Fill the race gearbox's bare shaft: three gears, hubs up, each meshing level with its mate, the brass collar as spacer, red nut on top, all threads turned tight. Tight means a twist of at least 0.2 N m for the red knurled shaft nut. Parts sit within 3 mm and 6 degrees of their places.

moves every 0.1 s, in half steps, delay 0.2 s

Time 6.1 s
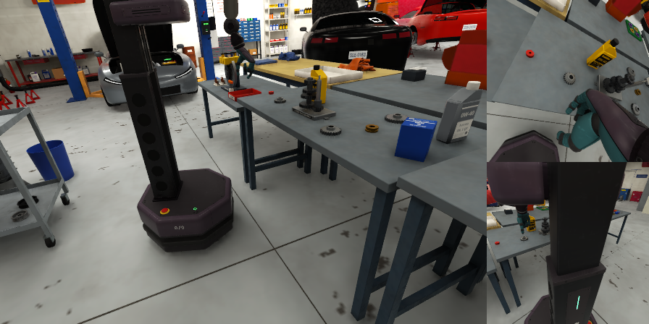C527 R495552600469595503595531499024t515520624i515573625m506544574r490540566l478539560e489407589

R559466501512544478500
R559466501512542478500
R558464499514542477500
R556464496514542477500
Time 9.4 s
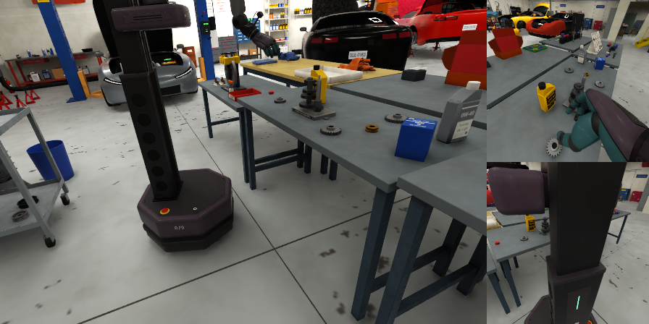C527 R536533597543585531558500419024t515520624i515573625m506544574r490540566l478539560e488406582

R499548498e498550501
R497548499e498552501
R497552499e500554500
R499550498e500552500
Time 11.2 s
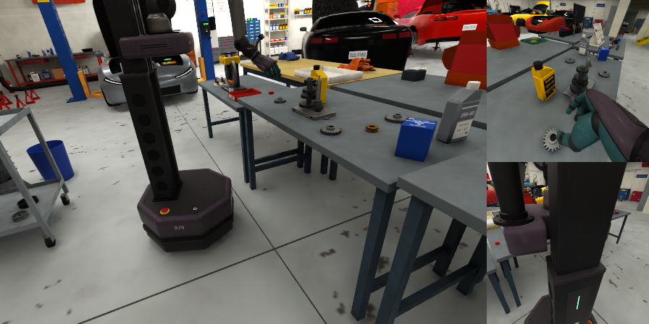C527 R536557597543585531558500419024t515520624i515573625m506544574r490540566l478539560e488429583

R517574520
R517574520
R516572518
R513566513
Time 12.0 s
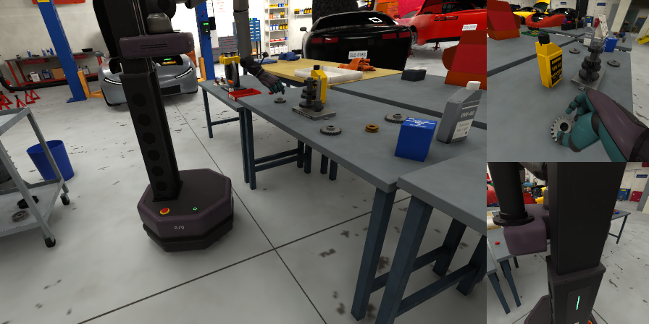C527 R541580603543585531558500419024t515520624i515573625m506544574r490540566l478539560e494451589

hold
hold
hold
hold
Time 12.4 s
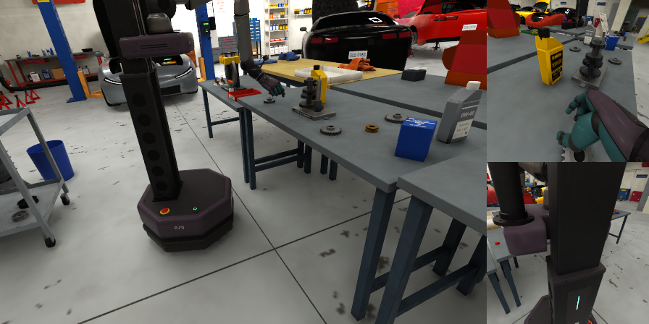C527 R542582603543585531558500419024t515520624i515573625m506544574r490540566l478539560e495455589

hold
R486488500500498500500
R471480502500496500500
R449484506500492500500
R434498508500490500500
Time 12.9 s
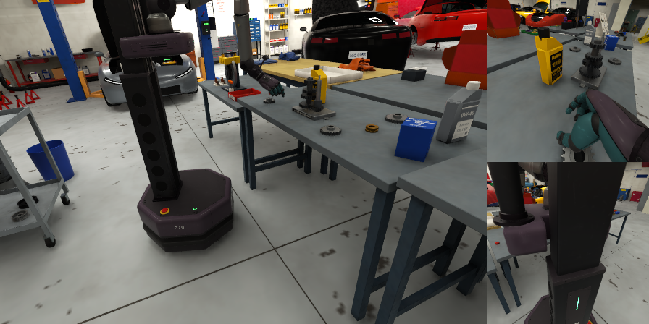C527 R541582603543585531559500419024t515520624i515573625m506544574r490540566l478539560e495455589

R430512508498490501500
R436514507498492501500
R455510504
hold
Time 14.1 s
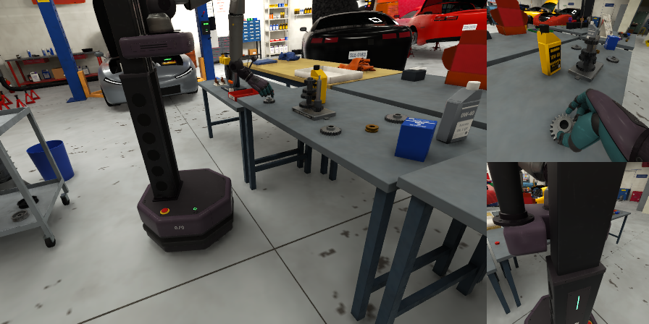C527 R526583605540586533564499423024t515520624i515573625m506544574r490540566l478539560e493454593

R498520501t500505500i500496500
R499514498
R499508498t500505500i500496500
R499504498t500504500i500496500
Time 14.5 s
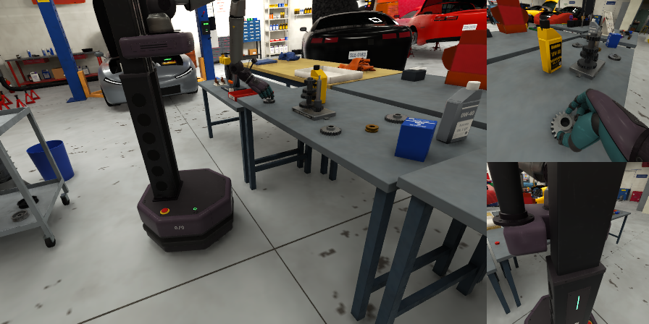C527 R527586606540585534564501423023t515521624i515573625m506544574r490540566l478539560e493457593

Rt500499500i500498500
Rt500507499i500494499m500500499r500500499l500500499
Rt501514496i501486496m500500497r500500497l501500497
Rt501521494i502481494
Rm500500497r500500497l501501497
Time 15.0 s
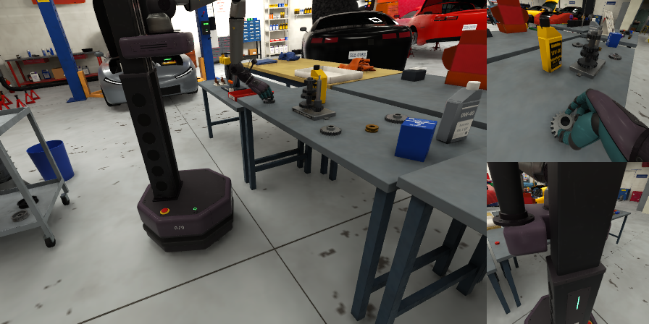C527 R527586606540585534564500424018t515524624i515570625m506544574r490540566l478539560e494458593

Rt502521494m500500497r500500497l501500498
Rm500500497l500500498
Rm500500497r500500497l500500498
hold
R499498498m500500497r500500497l500501498
R499490498
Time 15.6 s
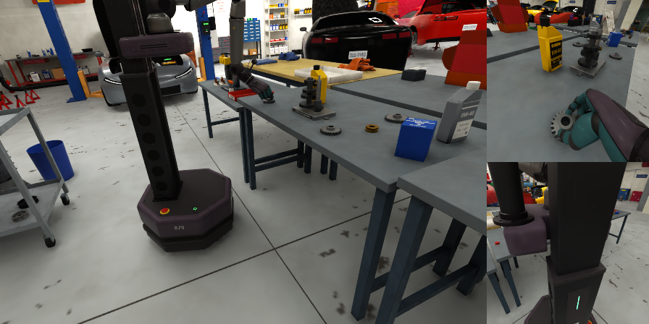C527 R527586606539585534565501424017t515524624i515568625m506544568r491540560l479540554e494458593

R497472499m500500497r499501498l500501498
R497450499
R499422498
R498396497i503482495m500501498r500501499l500501499
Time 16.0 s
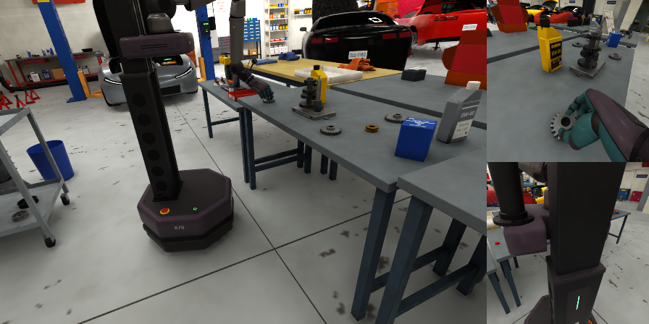C527 R527585606539585534564501424015t515526624i515568625m506544565r490541558l479541552e493457593

R498378497
R496370498
R498368497t502519495r500501499
R498368497
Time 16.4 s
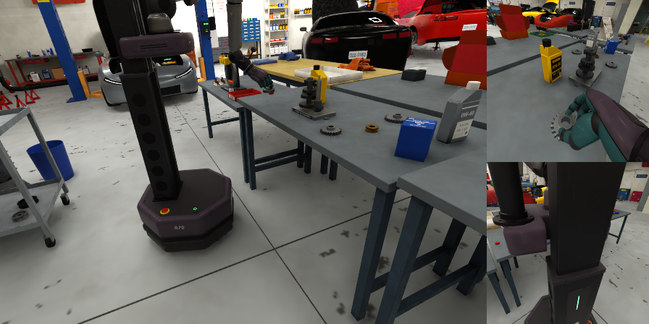C527 R527569606540585534565501424015t515526624i515568625m506545562r490542557l478542551e491443590

R499368498
R497370499
R497384499
R496404498
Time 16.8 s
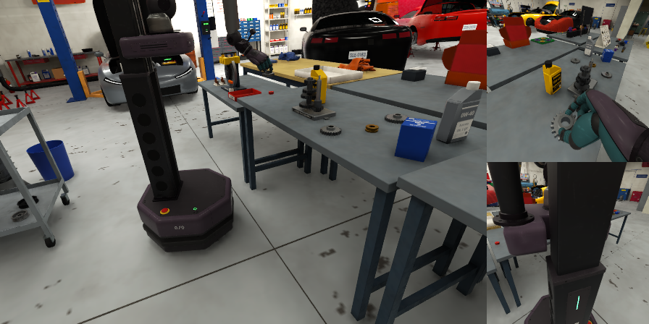C527 R527547606540585534564500424015t514526624i515568625m506545562r490542556l478542551e483423585

R496436498
R499464498
hold
hold
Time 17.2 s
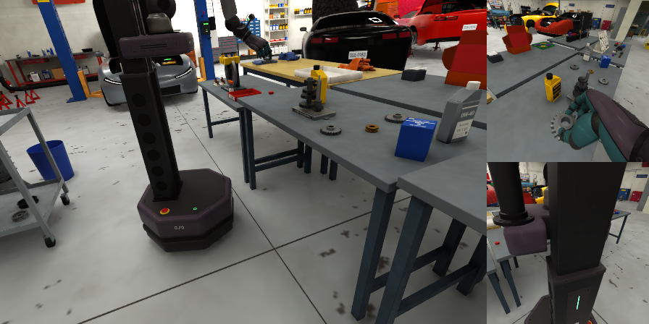C527 R526533606540585534564500424015t514526624i515568625m506545562r490542556l478542551e473409580

hold
hold
B502498500
B507493500
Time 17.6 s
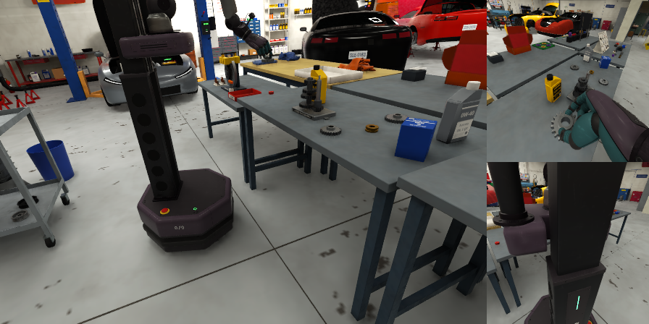C527 R527532606540585534565500424015t514526624i515568625m506545562r490542556l478542551e472407579

B515485500
B523476500
B531467500
B537461500
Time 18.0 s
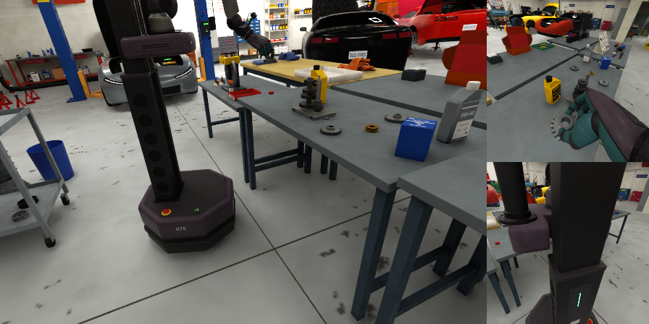C527 R530532603540585534565500424015t514526624i515568625m506545562r490542556l478542551e475408577

B542456501
B545452501
B548449501
B549448500
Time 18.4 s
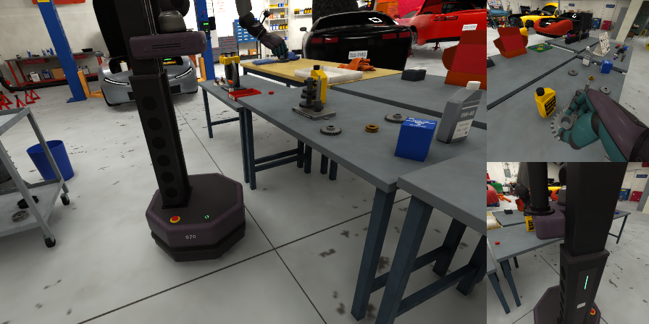C527 R546532586540585534565500424015t514526624i515568625m506545562r490542556l478542551e489407562

B549449500
B547451500
B544454501
B539459501
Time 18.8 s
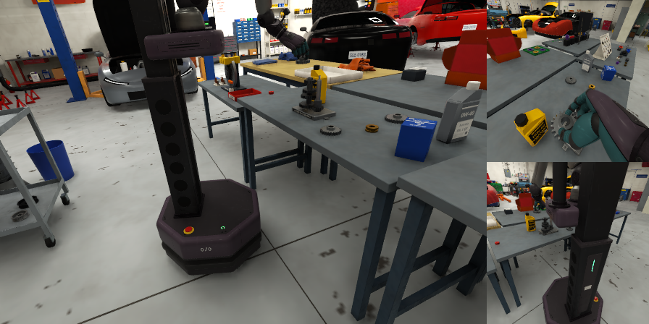C527 R567532566539585534565500424015t514526624i515568625m506545562r490542556l478542551e509408542

B533465500
B526472500
B519480500
B512488500
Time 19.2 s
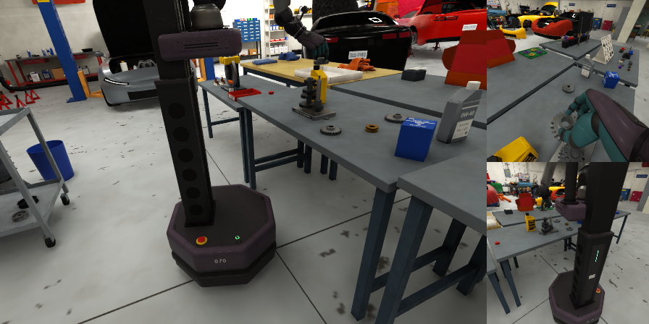C527 R582532550539585534565501424015t514526624i515568625m506545562r490542556l478542551e526407525

hold
hold
hold
hold
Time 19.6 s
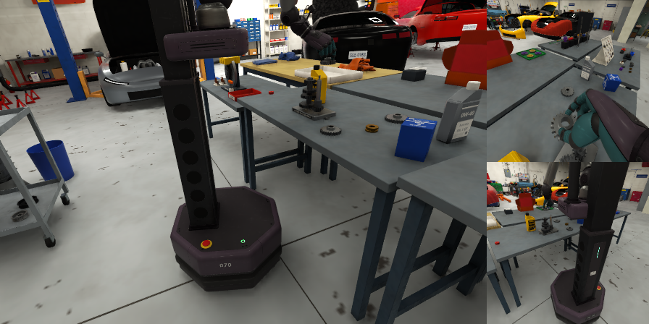C527 R587532546539585534565501424015t514526624i515568625m506545562r490542556l478542551e532407519

hold
hold
hold
hold
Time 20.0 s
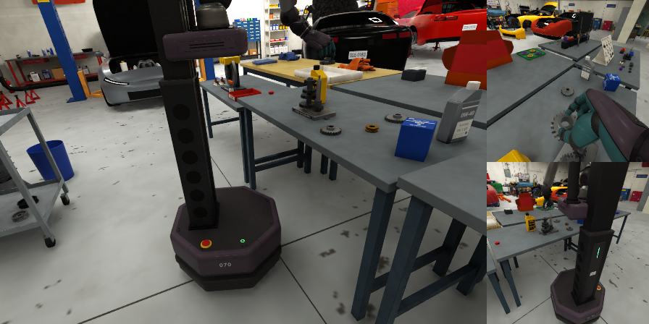C527 R587532546539585534565500424015t514526624i515568625m506545562r490542556l478542551e532408519

R496498493500492500500
R493502488500484500500
R488506481500472500500
R483510476500464500500
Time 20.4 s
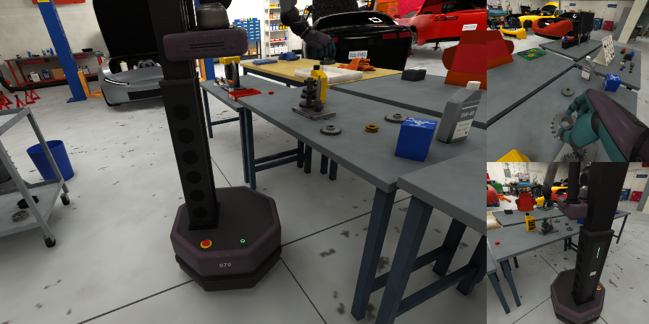C527 R586532546539585535566500425015t514526624i515568625m506545562r490542556l478542551e532407519

R480512475500458500500
R479512473500456500500
R479514473500454500500
R478514471500454500500
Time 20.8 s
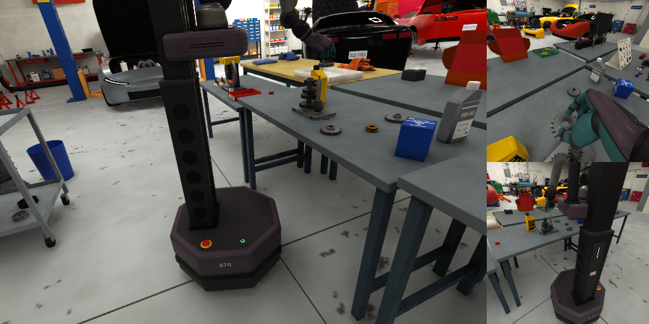C527 R584534543531586542580500440015t514526624i515568625m506545562r490542556l478542551e533407514

R478512471502456499500
R475510471502460499500
R470510467502470499500
R467508466500480500500
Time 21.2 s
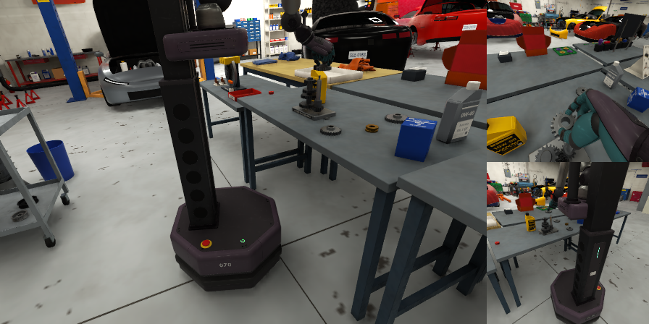C527 R580537539519586548592500462015t514526624i515568625m506545562r490542556l478542551e538409504

R475506475
R484500486
R494498494
hold
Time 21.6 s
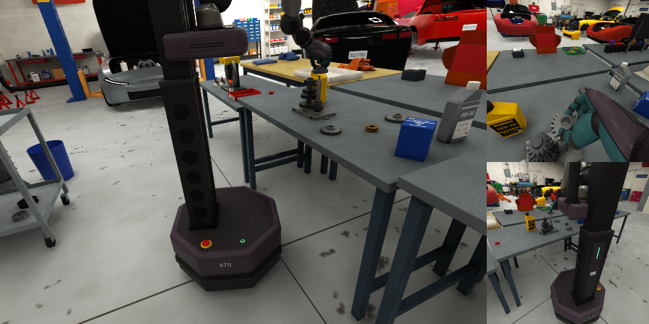C527 R576539534514585550596501472015t514526624i515568625m506545562r490542556l478542551e540410496

hold
hold
hold
R500508500
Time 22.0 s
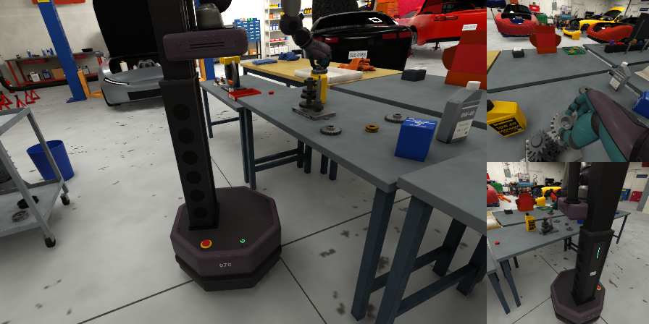C527 R575539534514585550596501473015t514526624i515568625m506545562r490542556l478542551e540410495

R501520502498500501500
R501530502
R500532500
R499526498498500501500
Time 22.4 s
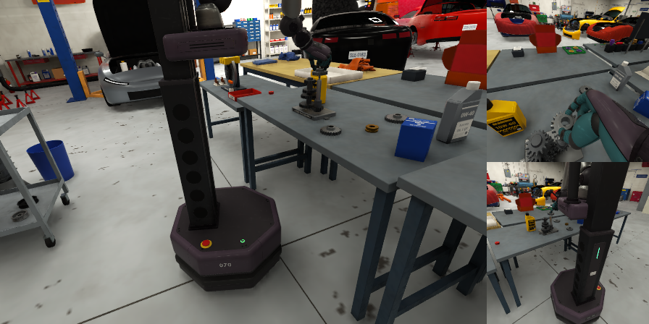C527 R576541534513586550596501473015t514526624i515568625m506545562r490542556l478542551e541412496

R499524498
R499530498
R499542498
R498556497
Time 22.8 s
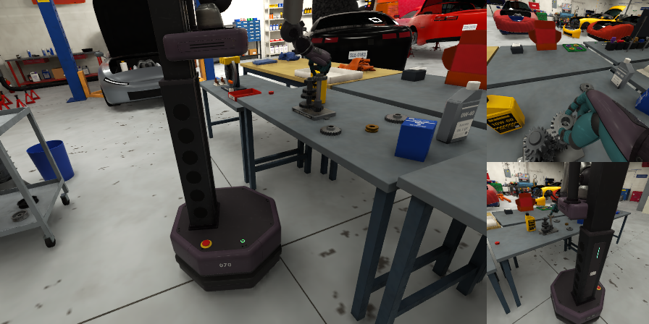C527 R576546535513586549596501473015t514526624i515568625m506545562r490542556l478542551e545417497

R498564497
R498566497
R499562498
R499548498
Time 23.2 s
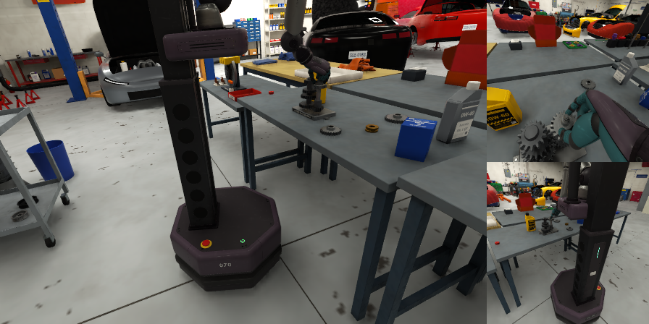C527 R576556535513586549596501473015t515526624i515568625m506545562r490542556l478542551e551425498

R498536497
R498526497
R498522497
R499520498
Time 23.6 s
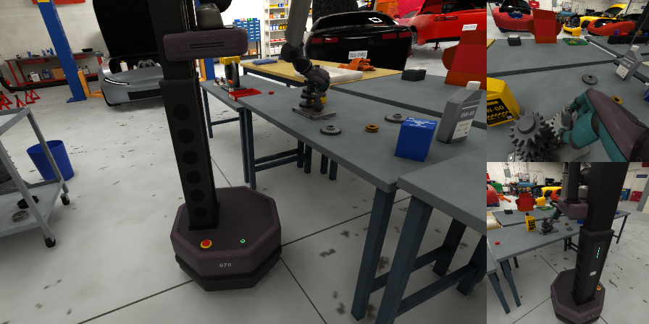C527 R576564535513586549596501473015t514526624i515568625m506545562r490542556l478542551e556436498

R499518498
R499512498
hold
hold
